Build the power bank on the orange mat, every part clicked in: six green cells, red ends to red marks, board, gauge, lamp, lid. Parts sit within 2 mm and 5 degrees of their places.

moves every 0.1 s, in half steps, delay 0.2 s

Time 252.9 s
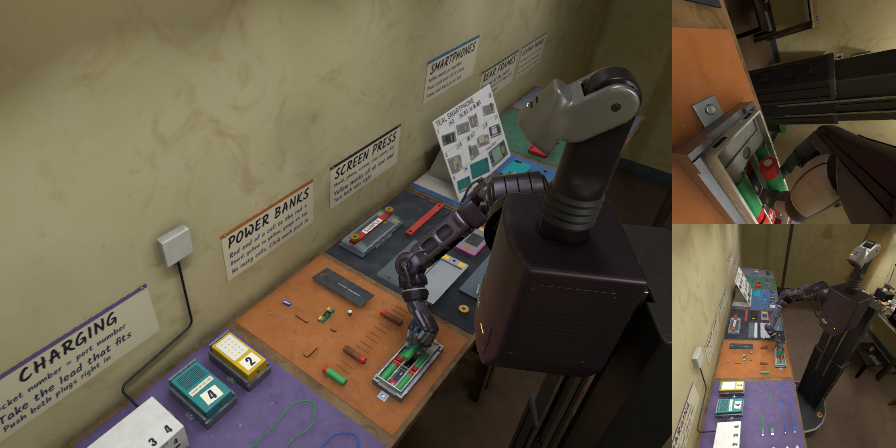C540 R547758447461580454576500435007t513525604i513551605m505538553r492536547l482535543e587671484

Rr500500501l501499501
R498500498m500500502
R500504498500502502500
R500508498498504502500
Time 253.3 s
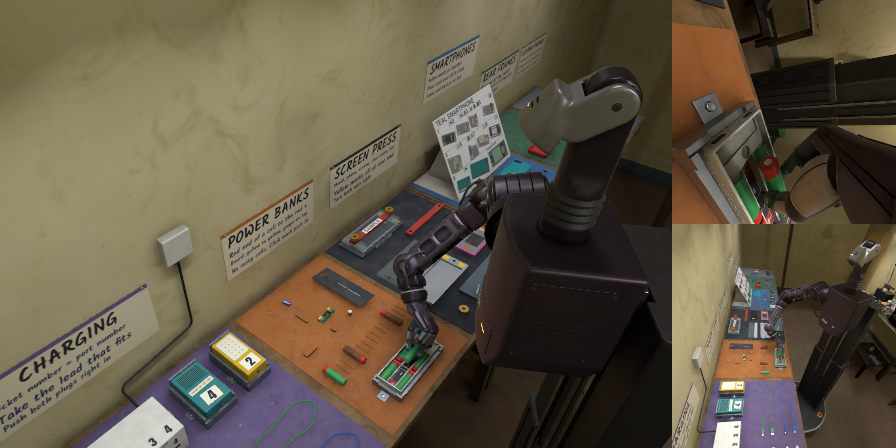C540 R547758447461580454576500436007t513525604i513551605m505538554r492536548l482535543e587671484

R500514498
R500516498
hold
R498504498
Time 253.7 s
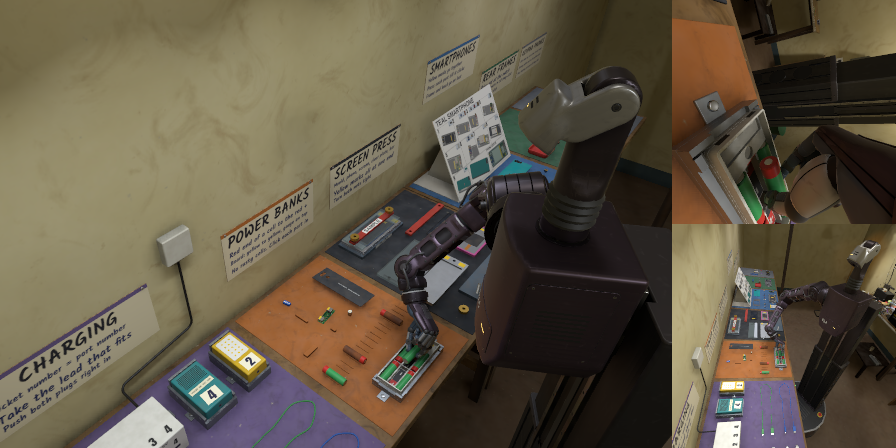C540 R547760447460579454575500434007t513525604i513551605m505538555r492536548l482534544e587673482

hold
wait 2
Rt500503499i500497499
Rt500501500i500499500
Rt500498500i500502500
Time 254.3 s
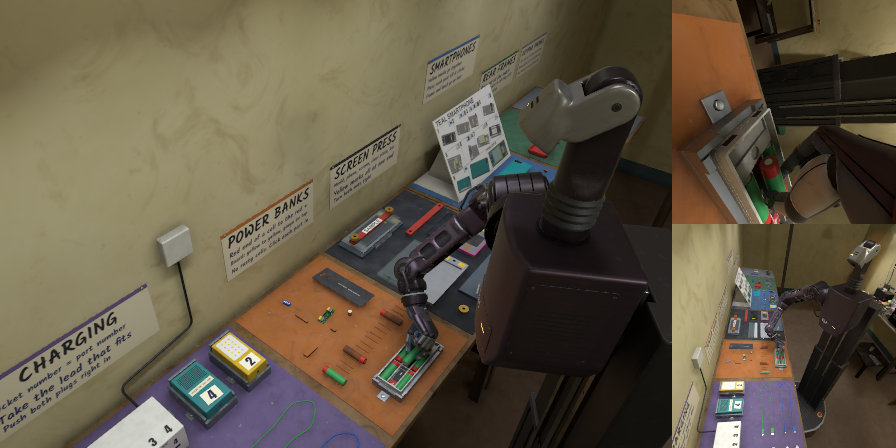C540 R547761447460579454575500434007t513525604i513551605m505538555r492536548l482534544e587673482

Rt500496500i500504500
Rt500496500
hold
Rt501497500
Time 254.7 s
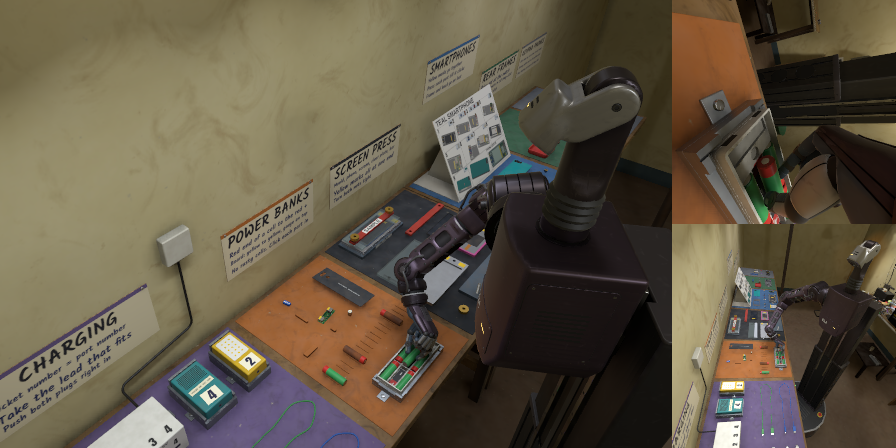C540 R547761447460579454575500434011t513523604i513554605m505538555r492536548l482534544e587673482

Rt501497500
R500496500t501496500
R500490500
R500484498500510500500i500502500
R498480496502526498500t500501501m500500502r500500502l500499502
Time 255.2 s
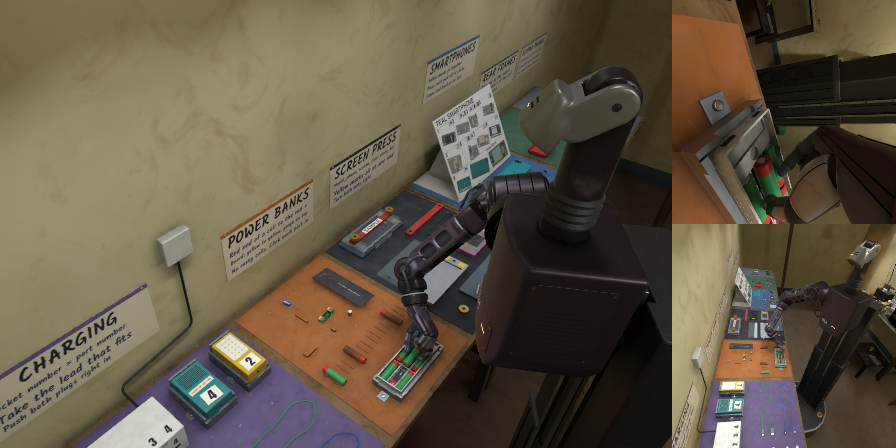C540 R547760447460579454575500434015t513520604i513556605m505538555r492536548l482534544e587673482

R501484492504548494500m500498504r500500503l501498503
R501490492507566492500m500499506r500498505l500499504e550472502
R503496490507580490500t499501500r500499503e559476494
R501498492505584490500t499501500m500500504l500500502
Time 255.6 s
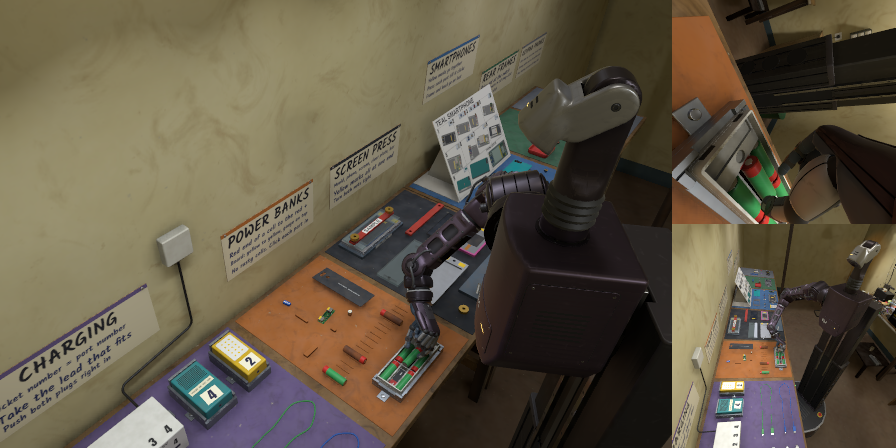C540 R547757446451581468555500417015t513520605i513558605m505536558r492535551l483533547e593668484

R499498492503586488500r500500502
R497500492501586488500m500500501l500500502
R497500492499586488500
R497500492499586488500r500500501
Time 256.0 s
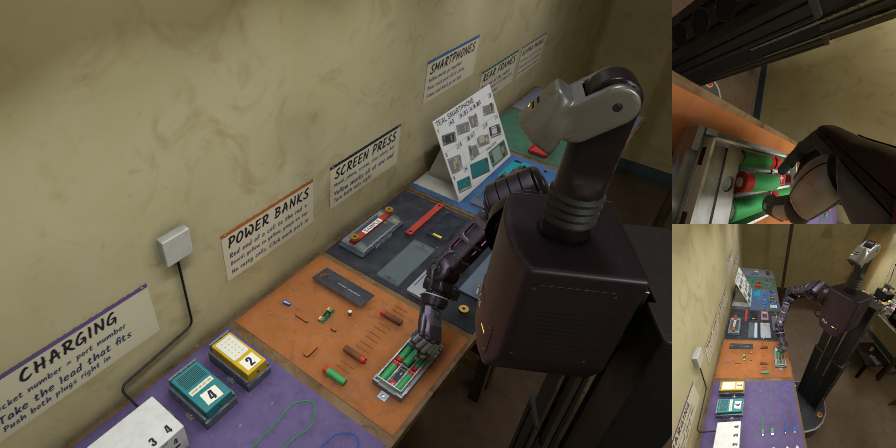C540 R547757446448585495510500400014t513520605i513558605m505536562r492534554l482533549e600665483

R494500494497582490500
R494502494497576490500
R494508496497562492500
R496516496498540496500
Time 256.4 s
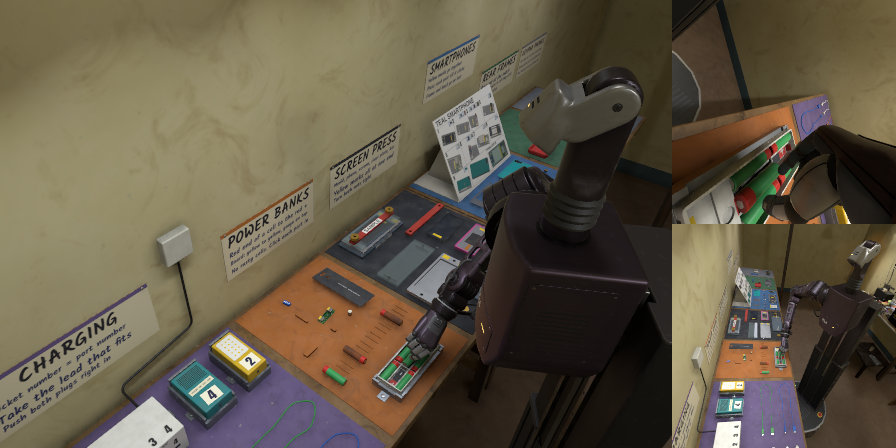C540 R547757446459589519456499410014t513521605i513558605m505536562r492534555l482533550e608665479

R496524498500520498500
R498526498500506500500
R498526498t502500500
R500522500t504501500
